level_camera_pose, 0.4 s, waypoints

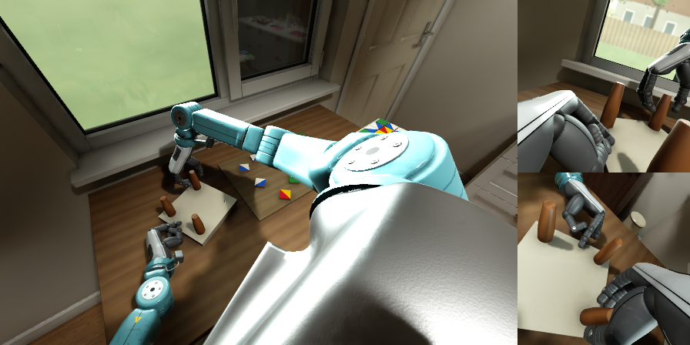R -222 521 468, 24 96 17, -78 29 -56, 35, tips 15 22 124, 21 72 125, 4 72 125. L -249 572 319, 32 46 83, 89 16 -43, 0, tips 21 -44 80, 17 -49 125, 6 -43 74. Base. Head -57 47. Camera 1383, 0 73 69, 100 0 0
R444630367524596517422529444035t500500500i500500500m500500500 L438643330532546583589516457000t500500500i500500500m500500500 B500500500 E500500

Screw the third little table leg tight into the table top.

R445630368500596529502529404029t500504500i500497500m500496500 L437646330533547582589515456000t501499500i496486502
